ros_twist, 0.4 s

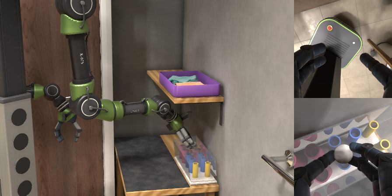R 523 -457 870, 19 -59 -78, -89 -44 11, 16, tips 0 -18 145, 12 18 146, -12 12 146. L 258 60 855, 0 0 -100, 45 -89 0, 56, tips 0 37 145, 12 -36 147, -12 -36 146. Base. Camera -873 -1267 1480, 77 59 -24, 61 -80 0

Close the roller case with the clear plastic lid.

right_twist: {linear: {x: 0.004, y: -0.003, z: -0.007}, angular: {x: 0.02, y: 0.05, z: 0.00}}
right_gripper: {position: 0.001}
right_thumb: {thumb_x: 0.000, thumb_y: 0.000, thumb_z: 0.000}
right_index: {index_x: 0.000, index_y: 0.000, index_z: 0.000}
right_middle: {middle_x: 0.000, middle_y: 0.000, middle_z: 0.000}
left_twist: {linear: {x: 0.000, y: 0.000, z: 0.000}, angular: {x: 0.00, y: 0.00, z: 0.00}}
left_gripper: {position: 0.056}
left_thumb: {thumb_x: 0.000, thumb_y: 0.000, thumb_z: 0.000}
left_index: {index_x: 0.000, index_y: 0.000, index_z: 0.000}
left_middle: {middle_x: 0.000, middle_y: 0.000, middle_z: 0.000}
cmd_vel: {linear: {x: 0.000, y: 0.000}, angular: {z: 0.000}}
